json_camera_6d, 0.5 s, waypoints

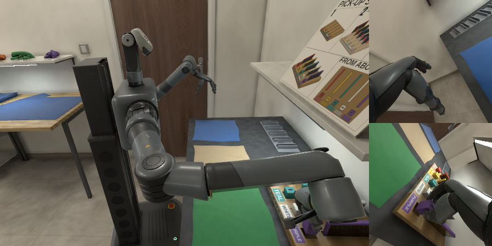R 344 263 552, 39 83 40, 5 -45 89, 24, tips 17 26 123, 25 68 125, 6 67 125, -13 42 56. L 140 -204 1344, 5 89 45, -99 11 -11, 96, tips 17 13 122, 29 -106 123, 6 -107 125, -18 -107 121. Base. Camera 1379, -5 -89 -45
{"right": {"position": [0.344, 0.263, 0.552], "rotation": [-0.921, 0.324, 0.217, 0.050, -0.454, 0.889], "gripper": 0.024, "thumb": [0.017, 0.026, 0.123], "index": [0.025, 0.068, 0.125], "middle": [0.006, 0.067, 0.125], "ring": [-0.013, 0.042, 0.056]}, "left": {"position": [0.140, -0.204, 1.344], "rotation": [0.149, 0.438, -0.886, -0.988, 0.108, -0.113], "gripper": 0.096, "thumb": [0.017, 0.013, 0.122], "index": [0.029, -0.106, 0.123], "middle": [0.006, -0.107, 0.125], "ring": [-0.018, -0.107, 0.121]}, "base": [0.000, 0.000, 0.000]}

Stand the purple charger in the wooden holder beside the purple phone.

{"right": {"position": [0.344, 0.267, 0.552], "rotation": [-0.924, 0.326, 0.200, 0.034, -0.449, 0.893], "gripper": 0.010, "thumb": [0.019, 0.046, 0.118], "index": [0.024, 0.057, 0.122], "middle": [0.006, 0.056, 0.121], "ring": [-0.013, 0.042, 0.056]}, "left": {"position": [0.140, -0.204, 1.344], "rotation": [0.148, 0.438, -0.887, -0.988, 0.106, -0.113], "gripper": 0.096, "thumb": [0.017, 0.013, 0.122], "index": [0.029, -0.106, 0.124], "middle": [0.006, -0.107, 0.125], "ring": [-0.018, -0.107, 0.121]}, "base": [0.000, 0.000, -0.001]}
